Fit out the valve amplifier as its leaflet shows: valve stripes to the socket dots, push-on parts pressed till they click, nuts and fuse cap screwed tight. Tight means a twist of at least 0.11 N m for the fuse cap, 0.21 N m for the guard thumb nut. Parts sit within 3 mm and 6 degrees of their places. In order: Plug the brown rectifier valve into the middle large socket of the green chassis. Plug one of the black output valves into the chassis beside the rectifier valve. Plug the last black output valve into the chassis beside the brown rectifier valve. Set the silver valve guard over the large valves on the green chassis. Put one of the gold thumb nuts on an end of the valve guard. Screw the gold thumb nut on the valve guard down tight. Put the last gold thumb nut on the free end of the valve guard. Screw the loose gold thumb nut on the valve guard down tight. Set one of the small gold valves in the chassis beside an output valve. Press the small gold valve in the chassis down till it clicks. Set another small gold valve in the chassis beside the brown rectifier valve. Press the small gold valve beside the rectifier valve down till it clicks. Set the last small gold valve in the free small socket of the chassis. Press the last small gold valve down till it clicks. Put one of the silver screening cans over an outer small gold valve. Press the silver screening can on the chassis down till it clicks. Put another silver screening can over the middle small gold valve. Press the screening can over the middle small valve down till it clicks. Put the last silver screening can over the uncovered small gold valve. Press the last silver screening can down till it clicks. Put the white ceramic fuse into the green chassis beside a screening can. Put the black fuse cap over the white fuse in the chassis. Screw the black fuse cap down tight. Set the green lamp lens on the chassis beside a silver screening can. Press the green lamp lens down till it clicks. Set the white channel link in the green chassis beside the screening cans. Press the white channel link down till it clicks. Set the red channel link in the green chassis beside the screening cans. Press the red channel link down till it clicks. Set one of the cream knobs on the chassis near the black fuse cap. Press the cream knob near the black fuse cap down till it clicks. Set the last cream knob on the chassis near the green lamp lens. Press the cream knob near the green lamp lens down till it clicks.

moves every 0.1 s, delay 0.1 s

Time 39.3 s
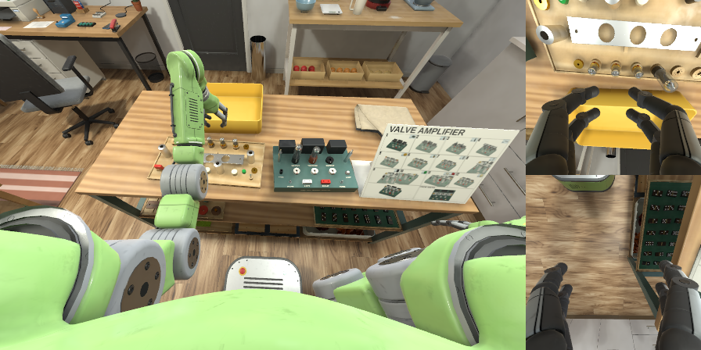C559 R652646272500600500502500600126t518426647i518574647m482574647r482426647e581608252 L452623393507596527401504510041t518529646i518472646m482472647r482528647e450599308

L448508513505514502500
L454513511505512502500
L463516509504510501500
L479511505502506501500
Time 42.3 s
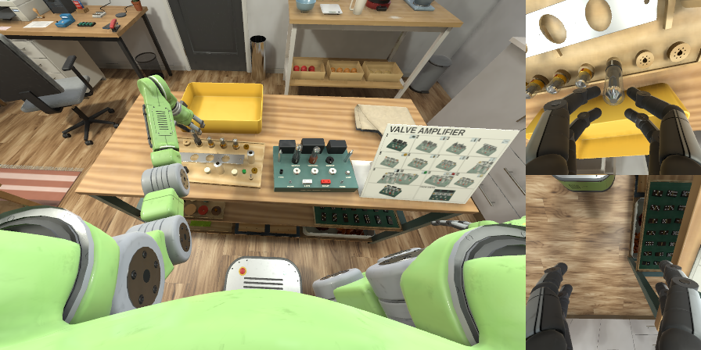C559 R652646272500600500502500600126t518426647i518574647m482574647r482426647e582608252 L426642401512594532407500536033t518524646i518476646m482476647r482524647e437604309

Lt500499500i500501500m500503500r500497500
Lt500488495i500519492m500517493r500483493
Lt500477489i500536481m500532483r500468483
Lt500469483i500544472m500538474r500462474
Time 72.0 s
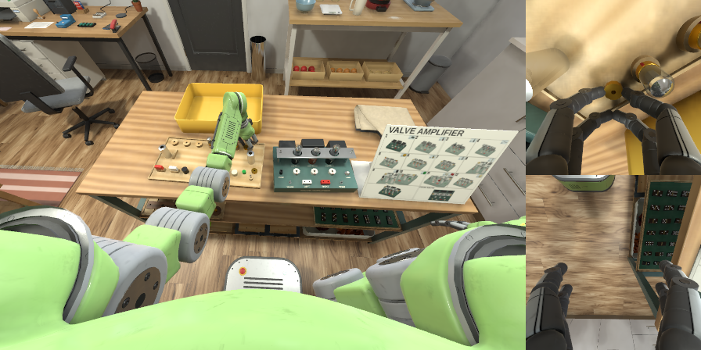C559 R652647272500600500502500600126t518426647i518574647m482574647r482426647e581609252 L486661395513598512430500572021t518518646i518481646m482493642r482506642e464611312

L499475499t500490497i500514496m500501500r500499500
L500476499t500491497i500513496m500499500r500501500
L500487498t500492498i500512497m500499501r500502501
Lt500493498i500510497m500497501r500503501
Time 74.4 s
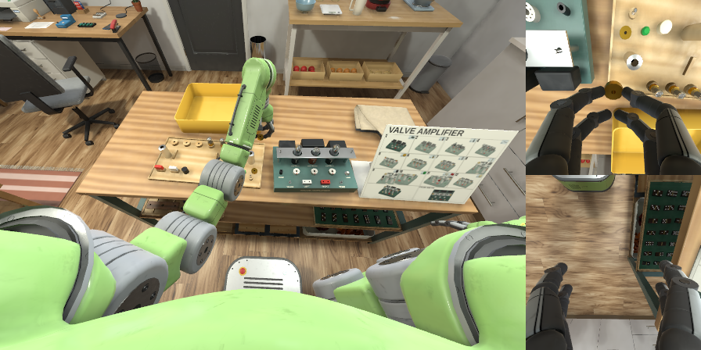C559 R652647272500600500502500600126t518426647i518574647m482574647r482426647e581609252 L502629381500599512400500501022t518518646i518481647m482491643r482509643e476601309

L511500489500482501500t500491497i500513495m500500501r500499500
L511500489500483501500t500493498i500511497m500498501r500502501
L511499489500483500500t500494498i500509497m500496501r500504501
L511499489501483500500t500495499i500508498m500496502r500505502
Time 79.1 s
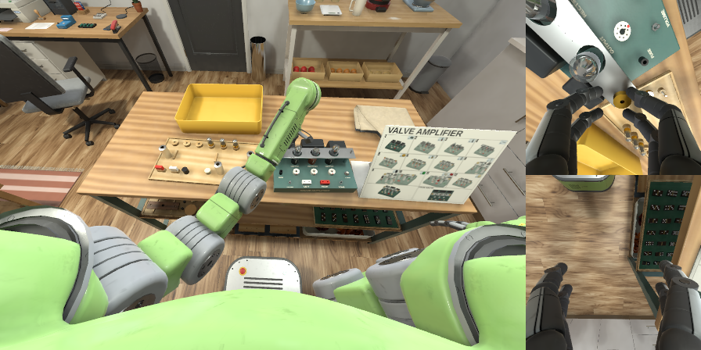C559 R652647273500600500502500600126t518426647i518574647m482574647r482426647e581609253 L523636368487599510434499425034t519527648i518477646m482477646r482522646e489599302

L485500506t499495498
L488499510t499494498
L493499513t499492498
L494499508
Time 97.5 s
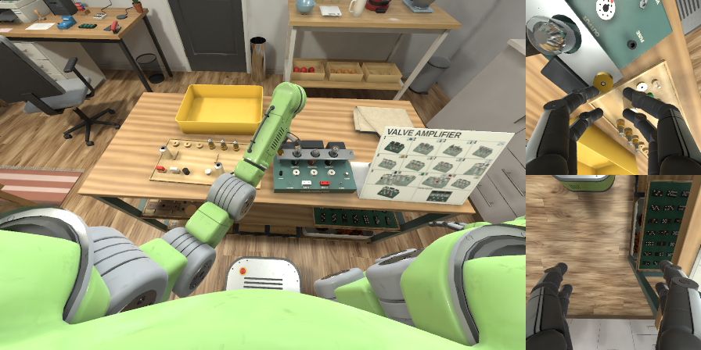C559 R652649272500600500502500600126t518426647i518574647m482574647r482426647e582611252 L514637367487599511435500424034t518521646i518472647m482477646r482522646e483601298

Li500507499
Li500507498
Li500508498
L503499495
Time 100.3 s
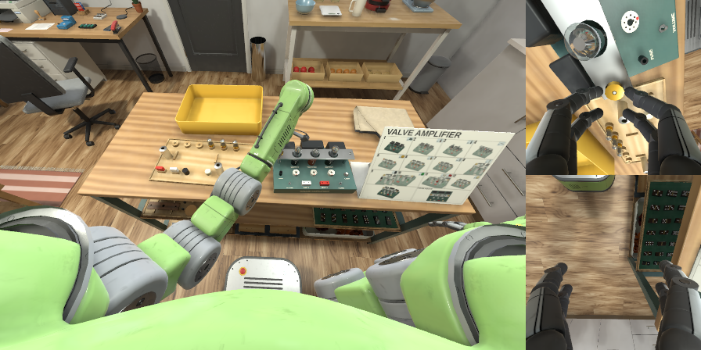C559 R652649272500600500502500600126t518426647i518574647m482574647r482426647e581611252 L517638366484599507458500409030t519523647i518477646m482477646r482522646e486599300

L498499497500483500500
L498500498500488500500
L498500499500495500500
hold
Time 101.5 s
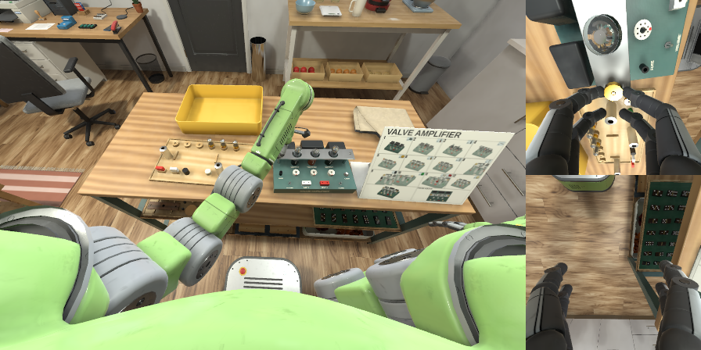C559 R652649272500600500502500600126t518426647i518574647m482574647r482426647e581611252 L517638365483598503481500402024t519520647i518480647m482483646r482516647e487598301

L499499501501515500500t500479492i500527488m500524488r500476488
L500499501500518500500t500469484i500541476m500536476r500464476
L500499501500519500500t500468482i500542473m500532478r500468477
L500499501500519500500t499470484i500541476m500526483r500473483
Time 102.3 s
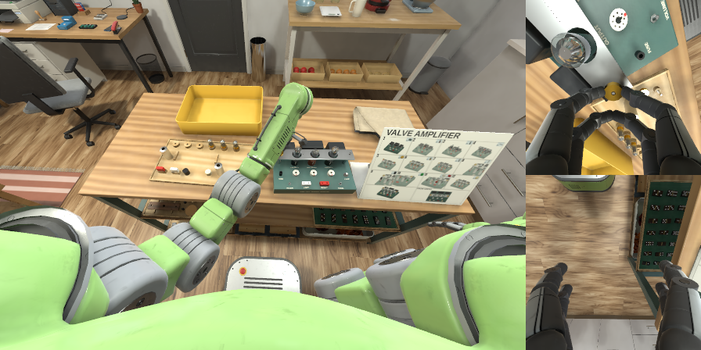C559 R652650272500600500502500600126t518426647i518574647m482574647r482426647e581612252 L518639367487599511437500423020t519517646i518481646m482495641r482505641e485600299

L501499501500519500500
L502499501500519500500t499474487i500536481m500522487r500478487
L501499501501519500500t499474488i500535482m500521488r500479488
L502499500501519500500
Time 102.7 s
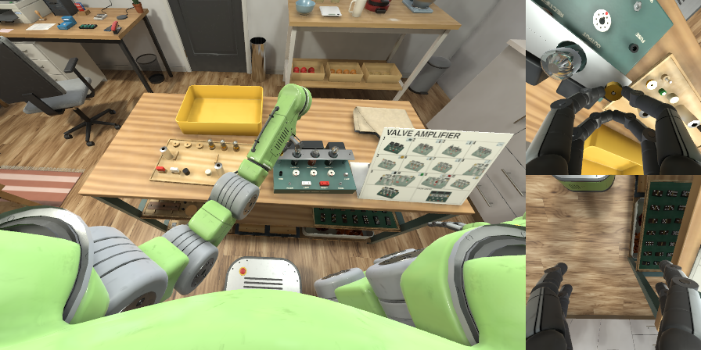C559 R652650273500600500502500600126t518426647i518574647m482574647r482426647e581612252 L519639368490599514418500443020t520517646i518481646m482495642r482505642e484601298

L501499501500518500500t498475488i501534482m500520488r500480488
L499499502500512500500
Lt499476489i501531484m500519490r500481489
Lt499477489i501530485m500518490r500482490
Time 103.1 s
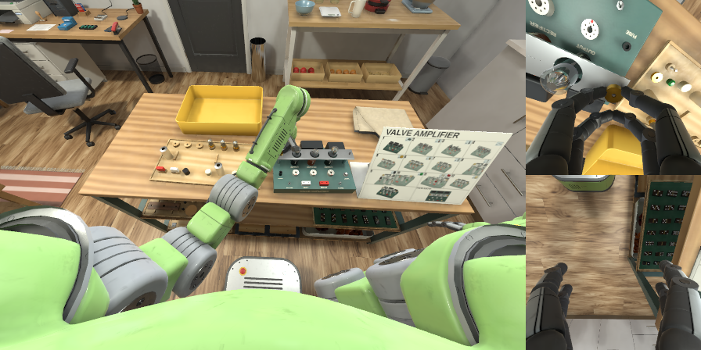C559 R652650273500600500502500600126t518426647i518574647m482574647r482426647e581612253 L520639368493599515408500462018t519517646i518483646m482495642r482505642e483602298

Li501529485
Lt499482493i501522490m500513493r500487493
Lt499494498i500508497m500505498r500495498
Lt500501500i500499500m500499500r500501500
L498499502t500501500m500499500r500501500
Lt500501500i500499500m500499500r500501500
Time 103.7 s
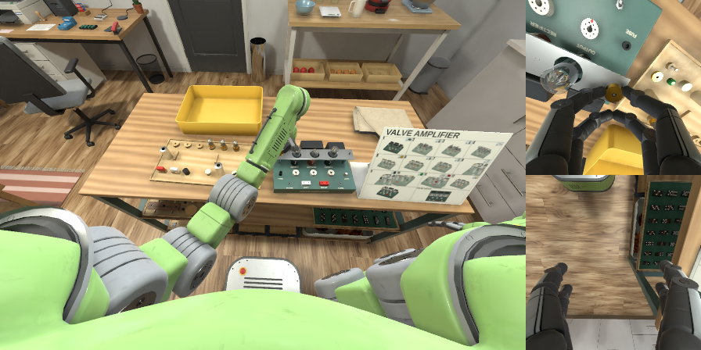C559 R652650273500600500502500600126t518426647i518574647m482574647r482426647e581612253 L520639368493599516408500462022t520519647i518482646m482493642r482506643e483602297

Lt499501500i500498500m500498500r500502500
Lt499504499i500495500m500492501r500508501
Lt498505499i500494500m500488502r500512502
Lt499505499m500488503r500513503
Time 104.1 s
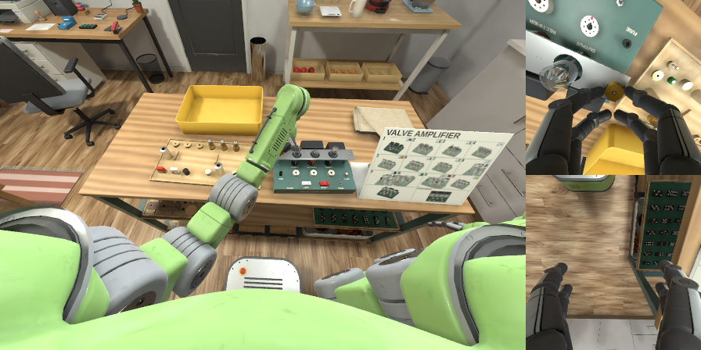C559 R652650273500600500502500600126t518426647i518574647m482574647r482426647e581612252 L520639368493598516408500462029t519523646i518478646m482489643r482511643e483602297

Lt499501500i500499500m500491503r500510503
Lm500494502
Lr500504501
L498499499500498500500t500499500
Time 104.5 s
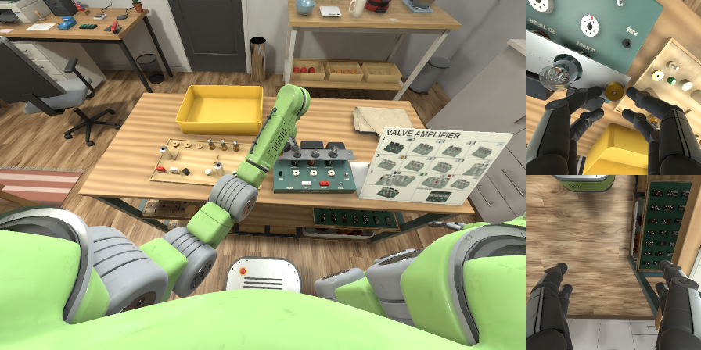C559 R652650272500600500502500600126t518426647i518574647m482574647r482426647e581612252 L519639368493598516408500461033t518525646i518476646m482478646r482522646e483602297

L498499498500492499500
L498499497499485499500
L498499497499482499500
L498500498499482499500
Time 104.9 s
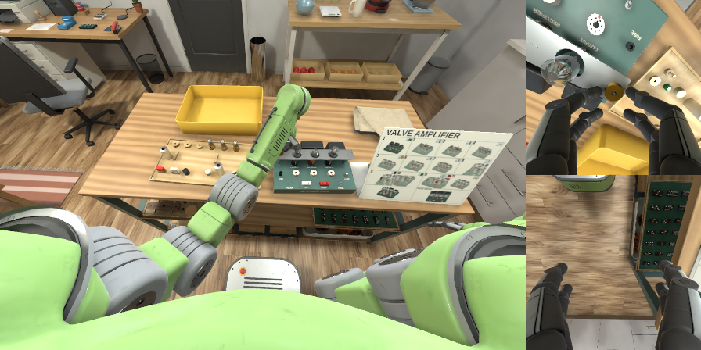C559 R652650272500600500502500600126t518426647i518574647m482574647r482426647e581612252 L519639368492599514415500448032t518525646i518476646m482477646r482524646e484601297

L497500498500482500500
L497499497500482500500
L498499497500482500500
L498499497500481500500
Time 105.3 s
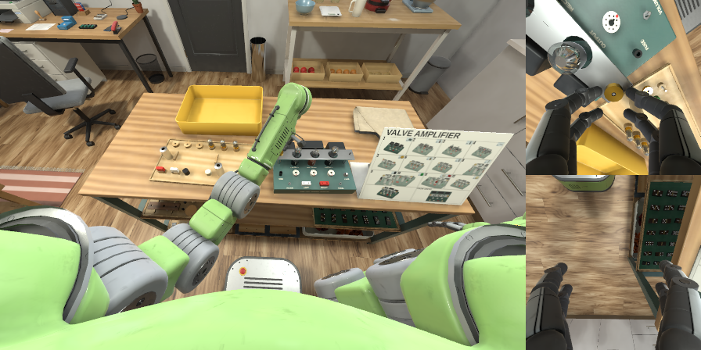C559 R652650272500600500502500600126t518426647i518574647m482574647r482426647e581612252 L518639367489599511432500427032t518525646i518476646m482477646r482524646e485601299

L497499497500481500500
L497499497500482500500
L498499498500482500500
L498499498500482501500
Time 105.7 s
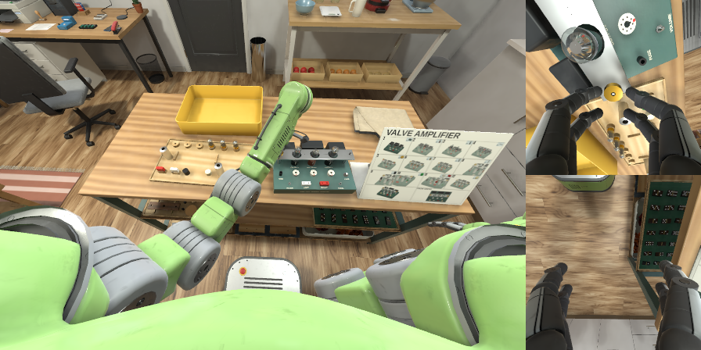C559 R652650272500600500502500600126t518426647i518574647m482574647r482426647e581612252 L517639366486599507455500411032t518525646i518476646m482477646r482524646e485600300

L497499497500482501500
L498499497501483501500
L498500498501489501500
hold
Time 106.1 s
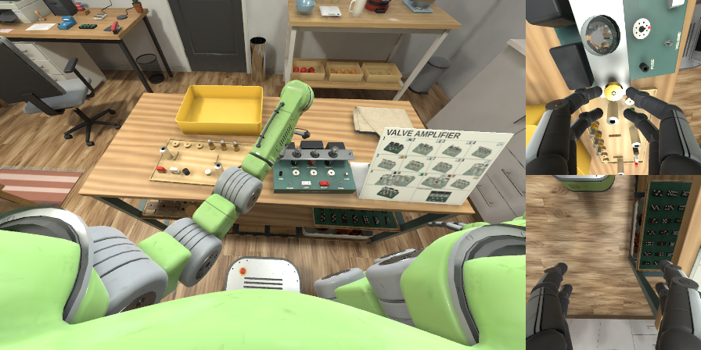C559 R652650272500600500502500600126t518426647i518574647m482574647r482426647e581612252 L517639365483598504480500402032t518525646i518476646m482477646r482524646e486599301

hold
hold
Lt500496500i500505500m500505500r500495500
L499498499499501499500t500490500i500510500m500509500r500490500
Lt500497500i500506499m500506499r500494499
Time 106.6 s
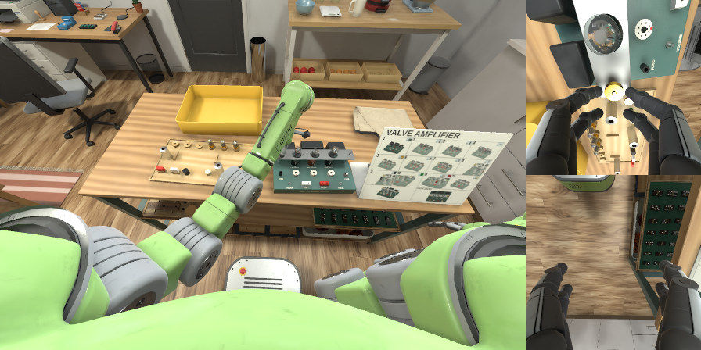C559 R652650272500600500502500600126t518426647i518574647m482574647r482426647e581612252 L517639365483598503481500402029t518523646i518478646m482478646r482522646e487599301

Lt500487495i500520492m500519492r500480492
Lt500476488i500535481m500532482r500468482
L499499499501501500500t500469483i500543472m500537475r500463475
Re501501500 L499499499501508500500t500471484i500542474m500527482r500473482e499497498
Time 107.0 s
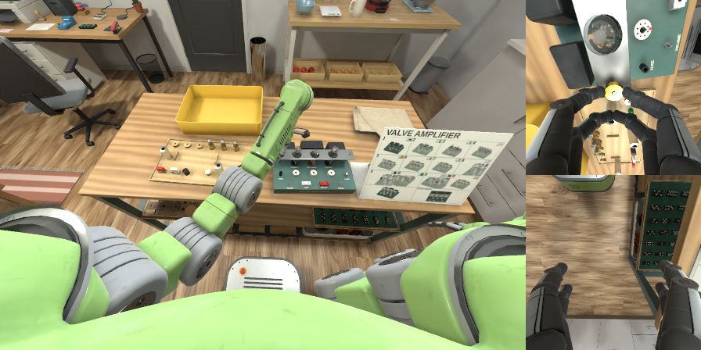C559 R652650272500600500502500600126t518426647i518574647m482574647r482426647e581612252 L517639365483599503480499402021t519519646i518482646m482495640r482505641e486599301

L499498500500515500500t500469483i500544472m500529481r500471481
L499498501500518500500m500528482
L498498502500519500500
L498498502500519499500
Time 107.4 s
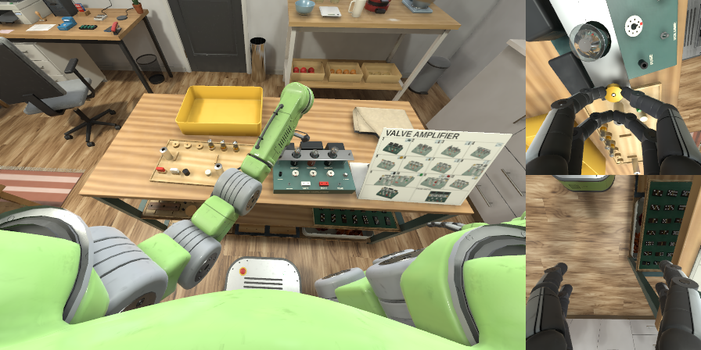C559 R651651272500600500502500600126t518426647i518574647m482574647r482426647e581613252 L517640366484599506460499408018t519517645i518483645m482495641r482505641e486599300

L497498502501519499500
L497498502501519500500
L497498503500519501500
L497498503500519500500
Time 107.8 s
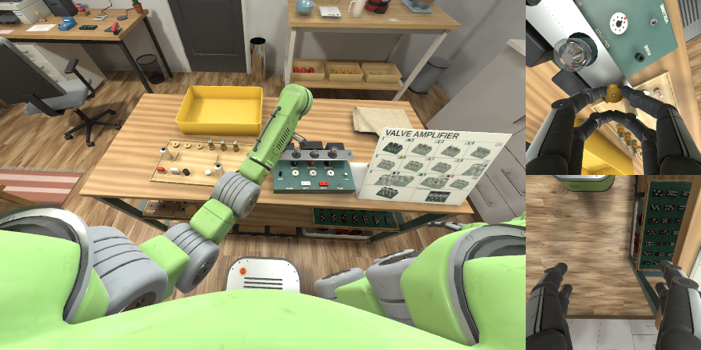C559 R651651273500600500502500600126t518426647i518574647m482574647r482426647e581613252 L518640366487599511436500423017t521517645i518483645m482495641r482505641e484601299

L497498503501520500500t497471485i501542473
L498498503501520500500
L496498504501518501500i501541474r500472481
L494498506501511501500t498475486i500536476m500527482r500473482
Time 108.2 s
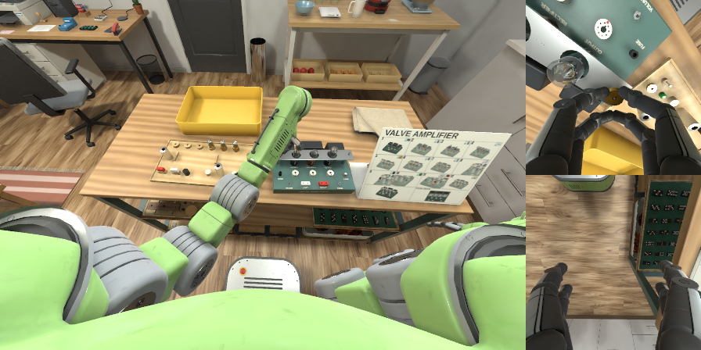C559 R651651273500600500502500600126t518426647i518574647m482574647r482426647e580613253 L520639367491599513418500443007t520511643i518488644m482495641r482505641e483602298

Lt498481490i500532480m500524485r500476485
Lt498483492i500529483m500522488r500479488
L492500507501501501500t498485493i500527485m500519490r500480489
Lt498486493i500525486m500518490r500482490
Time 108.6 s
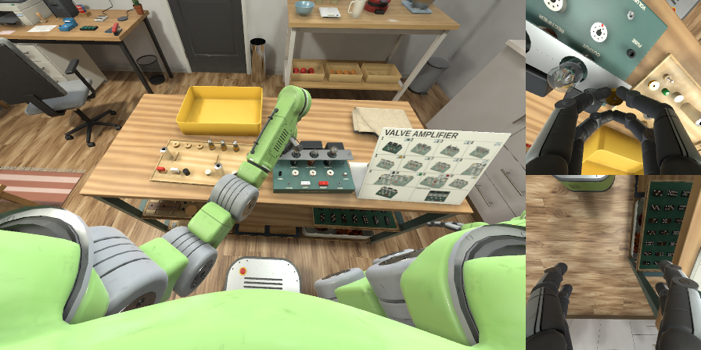C559 R651651273500600500502500600126t518426647i518574647m482574647r482426647e580613253 L520639367492599513414500449006t520510643i518489644m482495641r482505641e483602298

Lt498488494i500524487m500516491r500483491
Lt499489495i500522488m500515492r500485492
Lt499494497i500515493m500508496r500492496
Lt499505501i500500499m500493502r500507502
Lt498513503i500489502m500482505r500517504
Lt497514503i500487502m500482504r500518504
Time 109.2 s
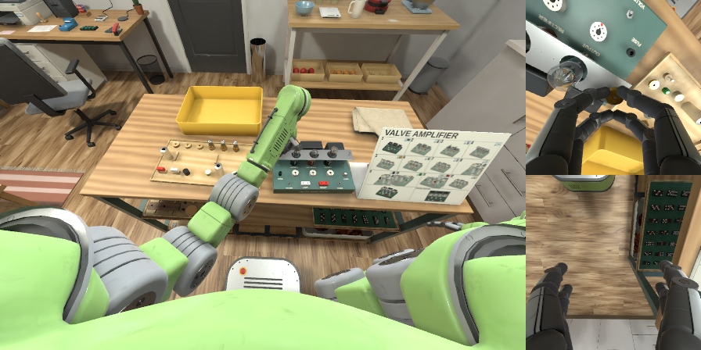C559 R651651273500600500502500600126t518426647i518574647m482574647r482426647e580613253 L520639367492599513414500449009t521512643i518487644m482493642r482508643e483602298

Lt497514504i500487502m500486503
Lt499506502i500490502
Lt500500501i500496501
Li500501500
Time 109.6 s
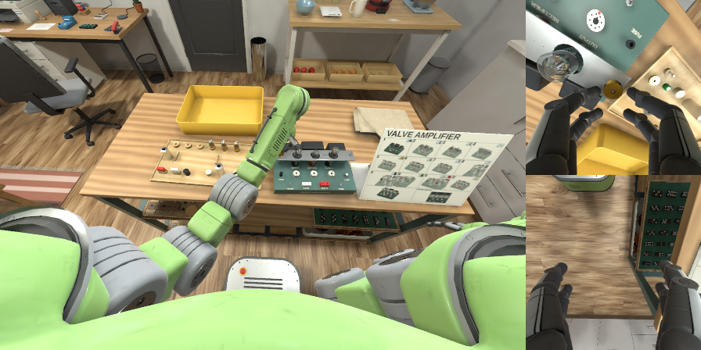C559 R652650272500600500502500600126t518426647i518574647m482574647r482426647e582613252 L519640368492599514414500449037t518526647i518473647m482476646r482524646e484602297

Lt500498499
L499499499500499500500i500503499
L498500499500492499500i500502500
L497500498500485499500
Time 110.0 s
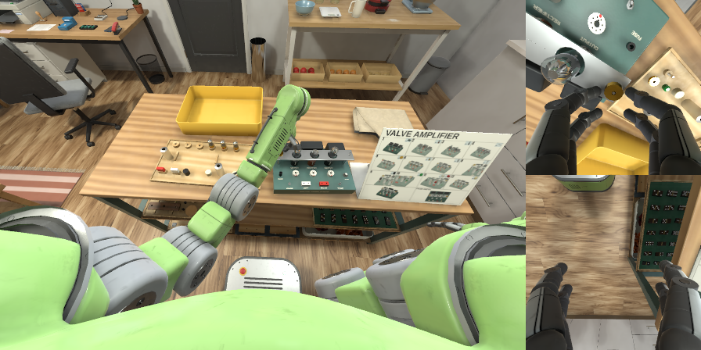C559 R652651273500600500502500600126t518426647i518574647m482574647r482426647e581613253 L519639368491599514415500447033t518524646i518475646m482476646r482524646e484602298

L498499497499482499500
L498498497499482500500
L498499497500482500500
L498499497500481500500
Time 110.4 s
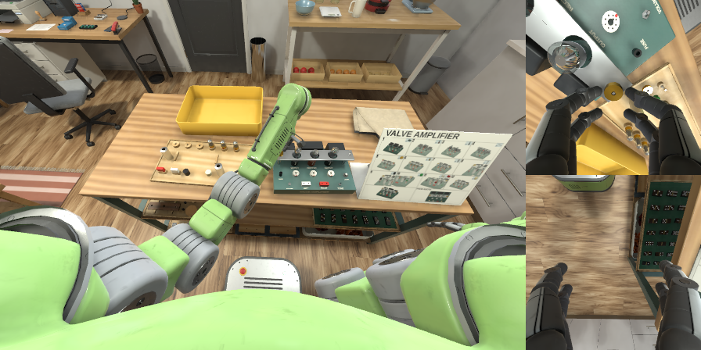C559 R652651272500600500502500600126t518426647i518574647m482574647r482426647e581613252 L518639367488599511432500427032t518524646i518476647m482476646r482524646e484601299

L497499497500481500500
L497500497500482500500
L498499498500482500500
L498499498500482500500
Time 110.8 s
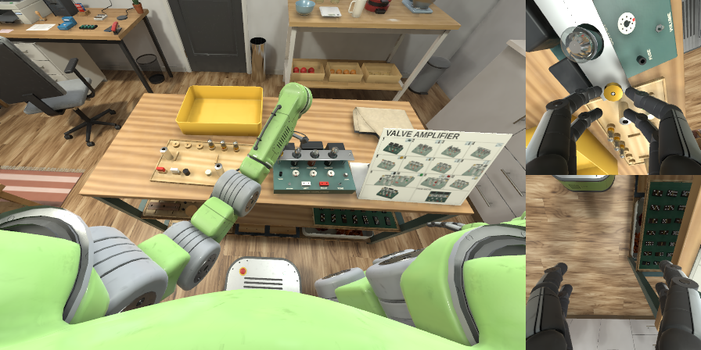C559 R652651272500600500502500600126t518426647i518574647m482574647r482426647e581613252 L517639366486599507455500411032t518524646i518476647m482476646r482524646e485601300

L498500497500482501500
L497499497500483501500
L498498498500489501500
hold
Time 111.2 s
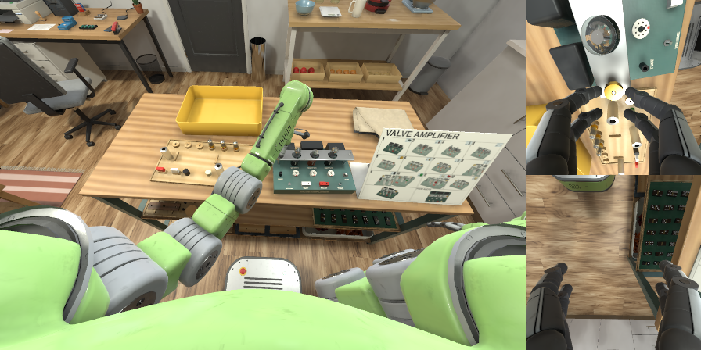C559 R652651272500600500502500600126t518426647i518574647m482574647r482426647e581613252 L517639365483599503479499402032t518524646i518476647m482476646r482524646e486599301

Le498488497
hold
Lt500498500i500503500m500502500r500498500
L499500499501500499500t500492500i500505500m500508500r500493500
Lt500490500i500505500m500510500r500490500
L499500498501500500500t500496500i500505500m500504500r500496500
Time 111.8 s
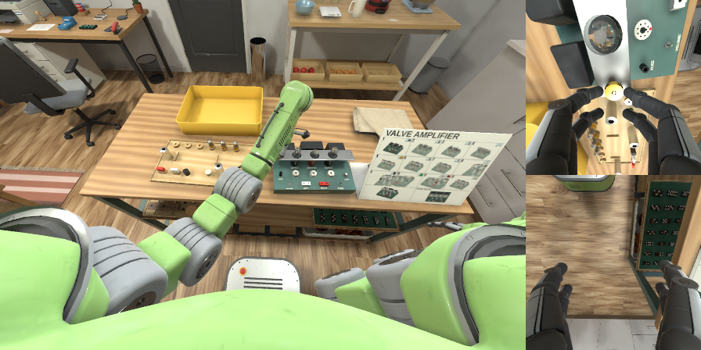C559 R652651272500600500502500600126t518426647i518574647m482574647r482426647e581613252 L517639365484599503480500402025t518520647i518479647m482480646r482521646e486599301

Lt500502500i500501500m500504500r500496500
Lt500493497i500511496m500508497r500493497
L499500500500501500500t500480492i500527488m500524489r500476489
Re501501500 L499500500500508500500t500475489i500533483m500529484r500471484e499496498
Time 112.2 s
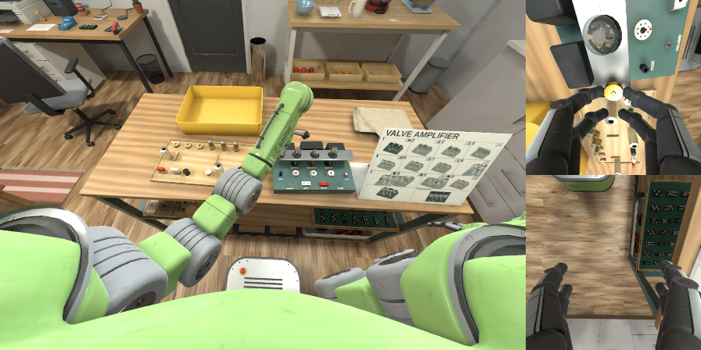C559 R652651272500600500502500600126t518426647i518574647m482574647r482426647e581613252 L517640365483599504480500402022t518519646i518481647m482488645r482513645e486600301

L499499501500515500500t500481492i500525489m500515492r500485492
L499499501500518500500t500480491i500527488m500514493r500486493
L500499501500519500500t499478490i500530486m500516492r500484492
L499499502501519500500t499477489i500533484m500518490r500482490
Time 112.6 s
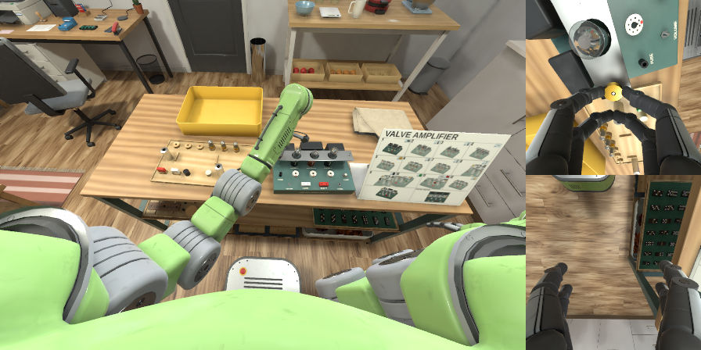C559 R652652273500600500502500600126t518426647i518574647m482574647r482426647e581614252 L517640366485599507460500408020t519517646i518481646m482495642r482506642e486600300

L498499502501519500500t499476488i500534482m500520488r500480488
L498499503501519500500t499475488m500521488r500479488
L498499503500519500500t499477489i500532483m500520489r500480489
L497499504500519500500r500481489
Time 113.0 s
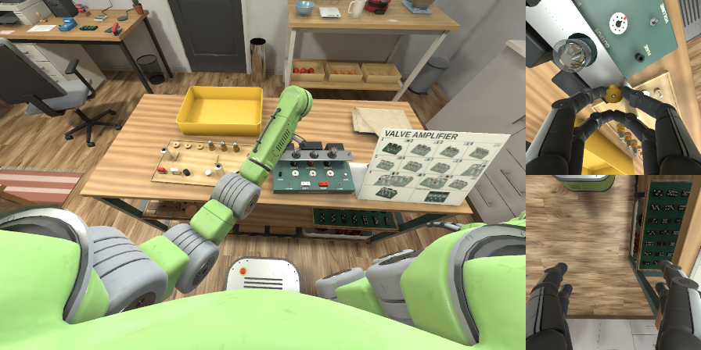C559 R651652273500600500502500600126t518426647i518574647m482574647r482426647e581614253 L518641367487599511436501423018t520517646i518483646m482495642r482505642e485602299

L497499504501519500500
L497499504501519501500t497478490i501531484m500518489r500482490
L497499505501518501500i501529485
L495498506501511500500t498481491i501526487m500517490r500483491
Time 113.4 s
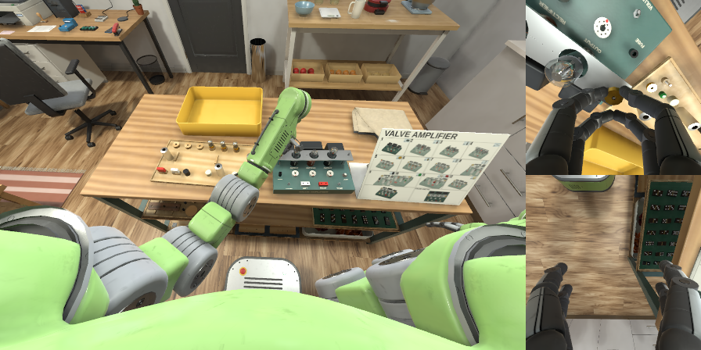C559 R651652273500600500502500600126t518426647i518574647m482574647r482426647e581614253 L519641367491599514417500444013t520515645i518486645m482495642r482506642e483602298

L494498506t498482492i500524488m500515492r500484492
Lt498483492i500523488r500485492
Lt498484493i500522489m500514493r500486493
Lt499488495i500517493m500510495r500489495
Lt499496498i500506498m500504498r500496498
Lt500501500i500499500m500499500r500501500
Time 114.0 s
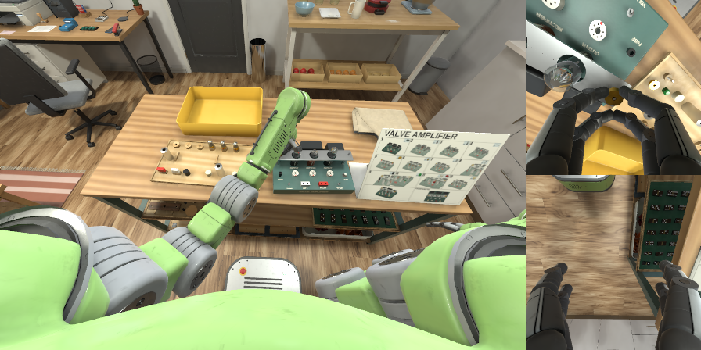C559 R651652273500600500502500600126t518426647i518574647m482574647r482426647e581614253 L519641367492599514414500449013t520515645i518486645m482495642r482506642e483603298

Lr500501500
Lt499501500i500500499m500499500r500502500
Lt499500499i500501499m500498500r500502500
Lt499504500i500498500m500492501r500508501
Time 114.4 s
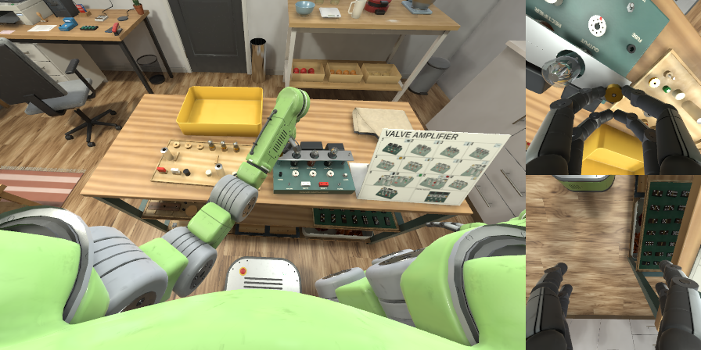C559 R651651273500600500502500600126t518426647i518574647m482574647r482426647e581614253 L519640368492599515414501449022t521519646i518481646m482493643r482508643e483603297

Lt499506500i500496500m500487502r500511502
Lt498506500i500495500m500487503r500512503
Lt499503500m500490502r500509502
Lt499500501i500499501m500494502r500506502
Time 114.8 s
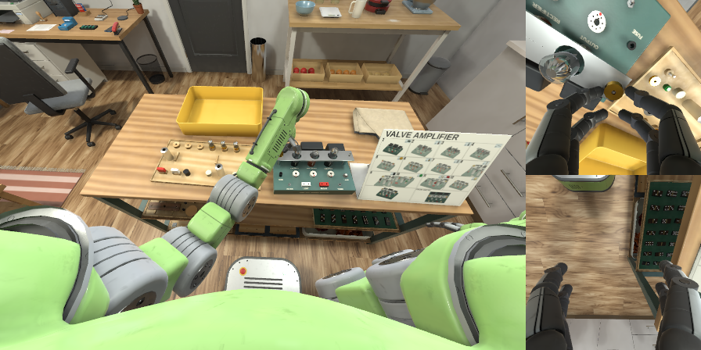C559 R652651272500600500502500600126t518426647i518574647m482574647r482426647e581614252 L519640368492599515414501449031t519525646i518477646m482483645r482517645e483603297

hold
L499499499500499500500m500498501r500502501
L498499498500493500500t500499500
L498499498500485499500
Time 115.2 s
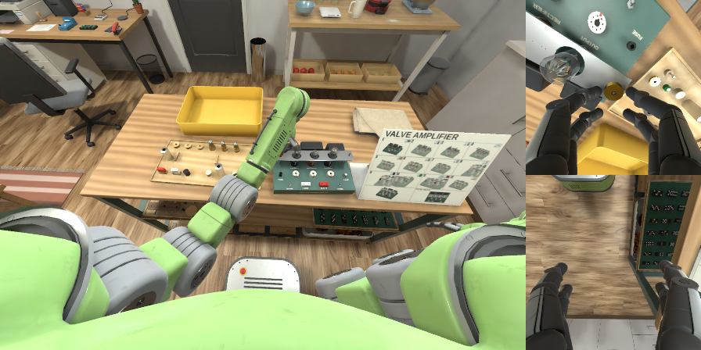C559 R652651272500600500502500600126t518426647i518574647m482574647r482426647e581614252 L519640368492599515414500448033t518525647i518476647m482477646r482523646e483602297

L498499498500482499500
L498499497499482499500
L498500497499482500500
L497499497500481500500
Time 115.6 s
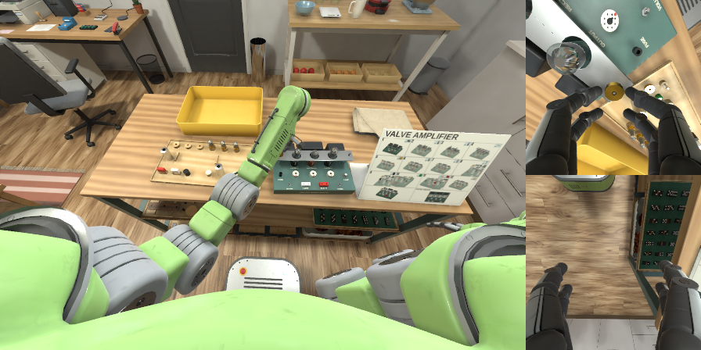C559 R652651272500600500502500600126t518426647i518574647m482574647r482426647e581614252 L518640367489599512429501429032t518524647i518476647m482477647r482523647e484602298

L498499497500481500500
L498500497500482500500
L498499497500482500500
L497499497500482500500
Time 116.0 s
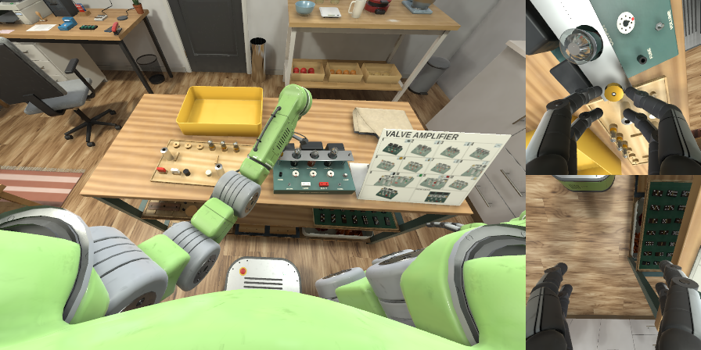C559 R652651272500600500502500600126t518426647i518574647m482574647r482426647e581614252 L518641366486599508452500412032t518524647i518476647m482477647r482523647e485601300

L497499497500482501500
L498499497500483501500
L499499498501490500500
hold
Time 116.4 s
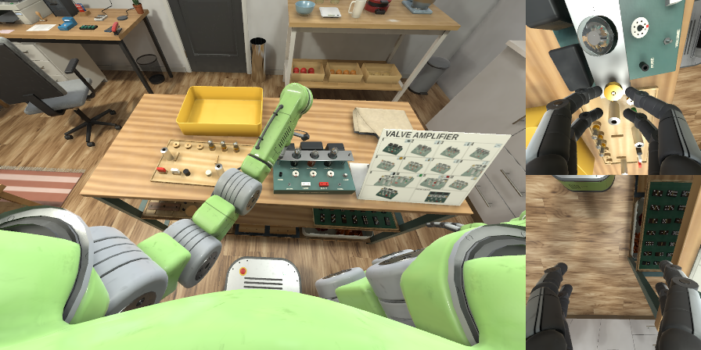C559 R652651272500600500502500600126t518426647i518574647m482574647r482426647e581614252 L517640365484599504477500403032t518524647i518476647m482477647r482523647e486600301

L499500499500500500500
L499499499
hold
Lt500497500i500504500m500503500r500497500
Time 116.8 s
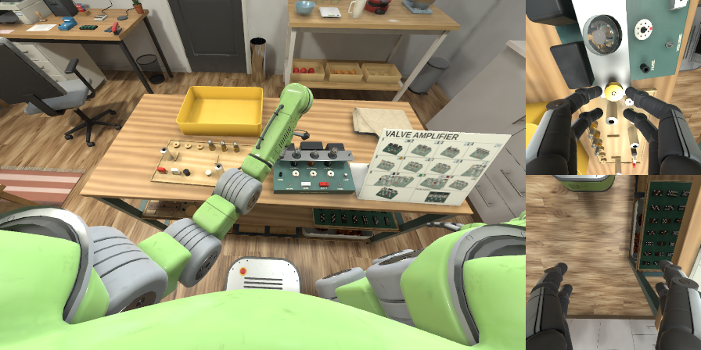C559 R652651272500600500502500600126t518426647i518574647m482574647r482426647e581614252 L517640365483599504480501402032t518524647i518476647m482477647r482523647e486600301

L498499499500499500500t500494500i500506500m500505500r500495500
L497499499499499500500m500505500r500495500
Lt500494500i500506500m500505500r500495500
Lt500500499i500501500m500505500r500495500
